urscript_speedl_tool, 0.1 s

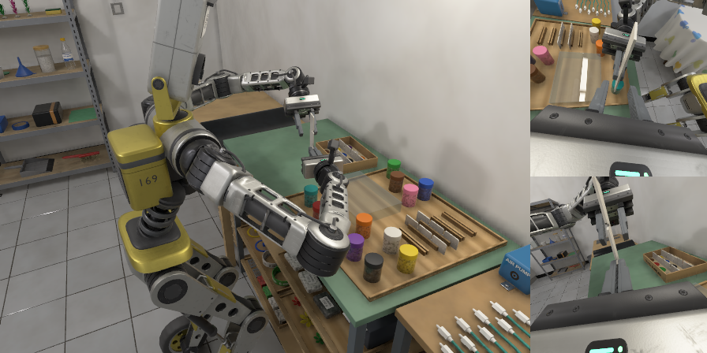R 122 527 1021, -16 0 99, 99 0 16, 2. L 112 486 1081, 13 58 -80, -99 0 -16, 34. Base. Camera 705, -2 51 86, 100 5 0

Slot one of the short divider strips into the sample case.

speedl(in_tool([0.000, 0.000, 0.000, 0.00, 0.00, 0.00]), a=5) # right
rq_move(255) # right
speedl(in_tool([0.049, -0.002, 0.068, 0.00, 0.00, 0.00]), a=5) # left
rq_move(175) # left
set_base([0.000, 0.000, 0.00])
